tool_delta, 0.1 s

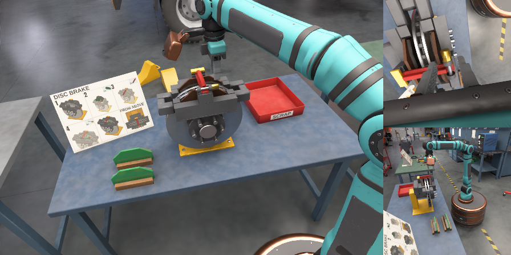R 40 426 744, 0 100 0, 16 0 -99, 38. Base. Camera 861, -6 67 74, 100 10 0

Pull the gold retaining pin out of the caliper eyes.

R500497535 B500500500
